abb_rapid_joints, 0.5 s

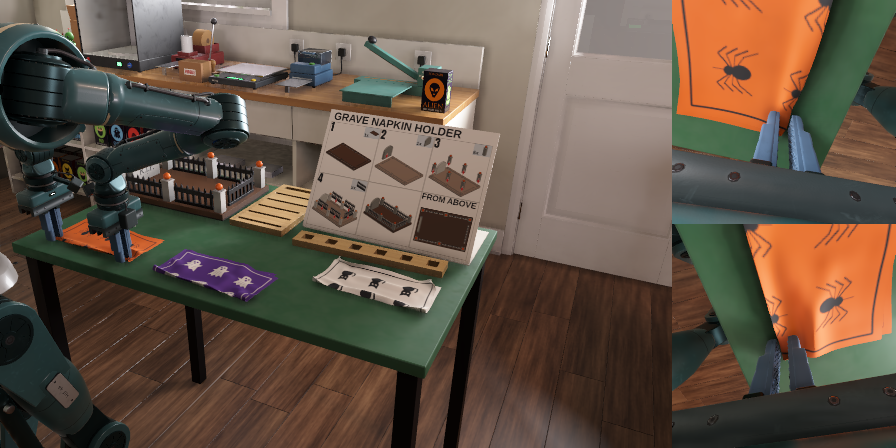R joints 73 27 -117 117 56 -69 11, 300 -81 13, 5 0 -100, 100 0 5, 11. L joints 68 38 -112 120 53 -70 2, 305 131 13, 5 1 -100, -100 -1 -5, 12. Torso joints 461. Base. Camera -550 -980 634, 82 38 -42, 43 -90 2
T_ROB_R: MoveAbsJ [73.0,26.9,-117.0,116.6,55.7,-68.6,10.8], vmax, fine, tool0;
T_ROB_R: g_MoveTo 10.7;
T_ROB_L: MoveAbsJ [68.3,38.4,-112.1,119.7,52.6,-70.4,2.4], vmax, fine, tool0;
T_ROB_L: g_MoveTo 11.8;
Set_torso [460.6];
Set_base [0.0,0.0,0.0];

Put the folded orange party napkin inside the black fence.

T_ROB_R: MoveAbsJ [73.1,26.9,-116.9,115.2,56.3,-67.9,9.5], vmax, fine, tool0;
T_ROB_R: g_MoveTo 7.7;
T_ROB_L: MoveAbsJ [68.4,38.4,-112.0,118.6,52.4,-69.7,1.4], vmax, fine, tool0;
T_ROB_L: g_MoveTo 4.3;
Set_base [0.1,-0.1,0.0];
